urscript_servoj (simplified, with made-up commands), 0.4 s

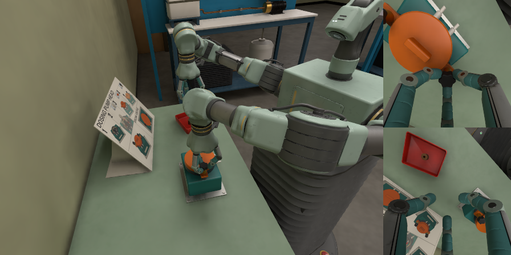R joints 116 77 -83 120 -130 151 84, 330 -400 239, 0 0 -100, 14 99 0, 46, tips 0 -31 147, 27 15 147, -27 16 147. L joints 110 -3 -102 85 -97 95 -156, 446 -103 145, 0 1 -100, -86 51 0, 22, tips 0 19 146, 17 -9 146, -16 -9 146. Torso joints 298. Base. Camera 679 316 669, -35 -72 -60, -88 48 -7
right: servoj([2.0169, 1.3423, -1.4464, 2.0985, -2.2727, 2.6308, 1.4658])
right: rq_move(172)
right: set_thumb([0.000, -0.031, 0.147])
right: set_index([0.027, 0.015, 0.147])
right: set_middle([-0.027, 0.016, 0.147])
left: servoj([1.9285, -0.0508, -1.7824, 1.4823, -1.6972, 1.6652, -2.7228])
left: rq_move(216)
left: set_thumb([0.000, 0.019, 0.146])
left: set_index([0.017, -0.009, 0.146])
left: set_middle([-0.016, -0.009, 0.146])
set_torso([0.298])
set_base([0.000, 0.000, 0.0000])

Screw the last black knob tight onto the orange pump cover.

right: servoj([2.0166, 1.3418, -1.4469, 2.0971, -2.2731, 2.6303, 1.4652])
right: rq_move(173)
right: set_thumb([0.000, -0.030, 0.146])
right: set_middle([-0.027, 0.015, 0.147])
left: servoj([1.9287, -0.0531, -1.7866, 1.4776, -1.6938, 1.6616, -2.7933])
left: rq_move(242)
left: set_thumb([0.000, 0.007, 0.140])
left: set_index([0.003, 0.001, 0.138])
left: set_middle([-0.002, -0.001, 0.138])
set_base([0.000, 0.000, 0.0003])
